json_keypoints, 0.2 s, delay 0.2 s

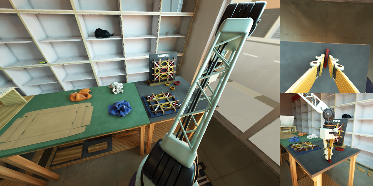R 81 -890 45, 0 0 -100, -77 64 0, 18. Base. Camera 37 145 651, 52 -60 -61, -75 -66 0
{"arm": {"points": [80.8, -890.3, 165.1, 95.2, -902.1, 45.1, 65.9, -877.9, 45.2]}, "base": [0.0, 0.0, 0.000]}

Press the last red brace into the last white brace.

{"arm": {"points": [80.7, -890.2, 158.1, 95.2, -902.1, 38.1, 65.8, -877.9, 38.2]}, "base": [0.2, -0.1, 0.000]}
